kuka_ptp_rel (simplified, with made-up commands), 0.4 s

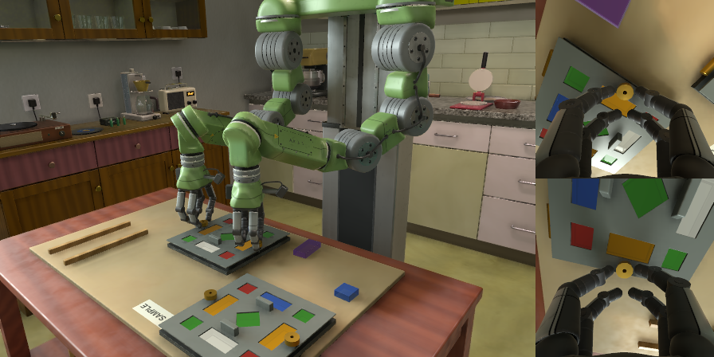R joints -5 -25 81 51 51 -136 41, 473 -164 52, 0 0 -100, 96 26 0, 28, tips 18 -22 147, 18 22 147, -18 12 143, -18 -12 143. L joints -23 -8 61 59 57 -144 -68, 479 33 51, 0 0 -100, 84 54 0, 27, tips 19 22 146, 18 -21 147, -18 -11 143, -18 12 143. Torso joints 656. Base. Camera 1101 660 480, -71 -64 -30, -66 75 -3

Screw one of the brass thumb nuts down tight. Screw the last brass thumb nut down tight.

R: PTP_REL {A1 -1.16, A2 6.56, A3 -8.68, A4 5.25, A5 4.76, A6 -6.22, A7 -41.81}
R: GRIP(31.8)
R: SET_middle({middle_x 0.0, middle_y 5.1, middle_z 1.4})
R: SET_ring({ring_x 0.0, ring_y -4.6, ring_z 1.7})
L: PTP_REL {A1 1.80, A2 -2.28, A3 8.66, A4 -9.29, A5 -4.05, A6 5.16, A7 41.66}
L: GRIP(31.0)
L: SET_thumb({thumb_x 0.0, thumb_y -1.1, thumb_z 0.0})
L: SET_middle({middle_x 0.0, middle_y -6.3, middle_z 2.4})
L: SET_ring({ring_x 0.0, ring_y 5.5, ring_z 2.3})
SET_torso({t1 -3.2})
